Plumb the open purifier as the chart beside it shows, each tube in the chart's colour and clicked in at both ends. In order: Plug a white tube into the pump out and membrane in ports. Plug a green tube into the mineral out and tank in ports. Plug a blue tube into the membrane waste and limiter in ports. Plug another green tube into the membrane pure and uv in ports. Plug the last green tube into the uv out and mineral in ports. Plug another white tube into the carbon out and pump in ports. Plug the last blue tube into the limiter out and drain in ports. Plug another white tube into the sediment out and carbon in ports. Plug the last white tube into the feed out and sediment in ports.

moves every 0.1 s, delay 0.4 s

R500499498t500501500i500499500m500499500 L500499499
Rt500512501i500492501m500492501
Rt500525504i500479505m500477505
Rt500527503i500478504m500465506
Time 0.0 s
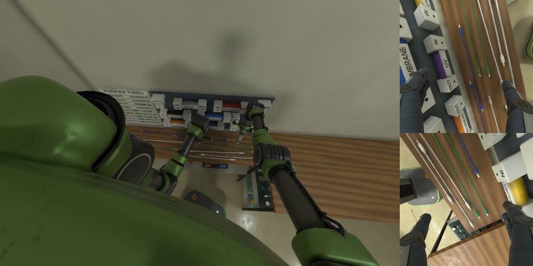C561 R570704358500600500548500587126t500425646i512574647m488574647e566621292 L507704359523588542458548423126t500575645i512426647m488426647e460658274

Rt500527499i500480502m500465503
Rt500520497i500486500m500465499
Ri500488498m500466495
Rt500506498i500489497m500467491
Ri500490496m500469487
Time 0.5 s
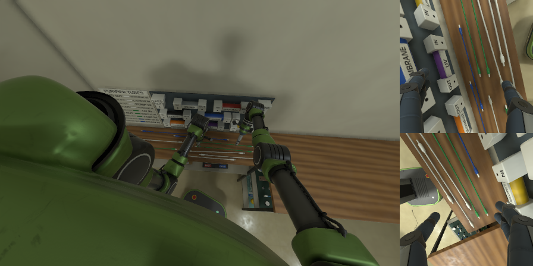C561 R570704358500600499548500587084t500450649i512554651m488548652e566621292 L507704359523588542458548423126t500575645i512426647m488426647e460658274

Rm500472485
Rm500479485
Rm500486486
Rm500492488
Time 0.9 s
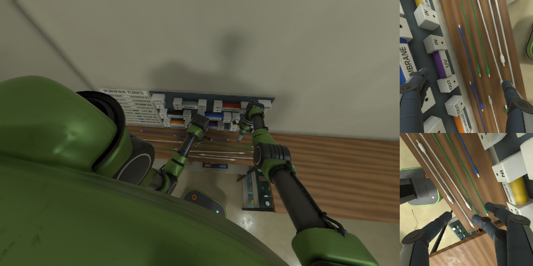C561 R570704358500600500549500587040t500466646i512538649m488508646e566621292 L507704359523588542458548423126t500575645i512426647m488426647e460658274

Rm500495489
Rm500496489
Rm500497489
Rm500498489
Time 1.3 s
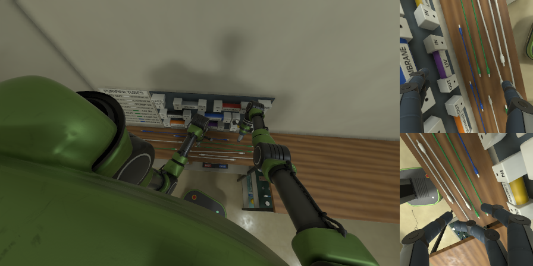C561 R570704358500600500549500587025t500466645i512534646m488482629e566621292 L507704359523588542458548423126t500575645i512426647m488426647e460658274

Rm500499489 Lt500493500i500506500m500506500
Rm500500490 Lt500483502i500515503m500515503
Rm500501490 Lt500474503i500522504m500535506
Rm500501491 Lt500471501i500523503m500535504
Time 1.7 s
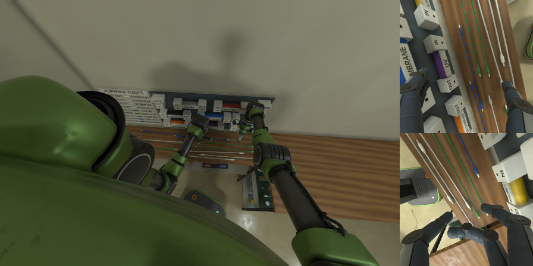C561 R570704358500600500549500587022t500466645i512534646m488478615e566621292 L507704359523588542458548423126t500575645i512426647m488426647e460658274

Lt500474498i500519500m500535500
Li500515498m500534495
Li500512497m500533492
Li500509497m500531488
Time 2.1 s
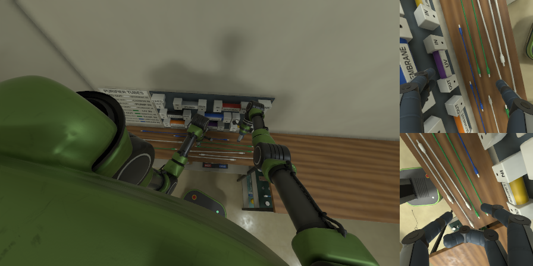C561 R570704358500600500549500587022t500466645i512534646m488478602e566621292 L507704359523588542458548423093t500555648i512442650m488448651e460658274

Lm500529485
Lm500525483
Lm500518484
Lm500511486
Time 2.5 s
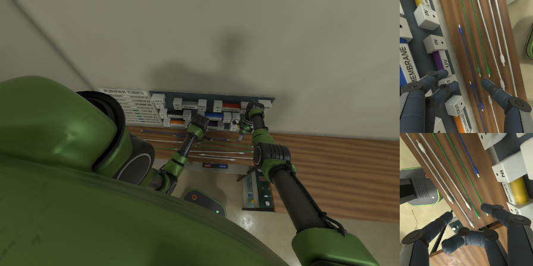C561 R570704358500600500549500587022t500466645i512534646m488478598e566621292 L507704359523588542458548423042t500535646i512462648m488489646e460658274

Lm500506488
Lm500504489
Lm500502489
Lm500501489
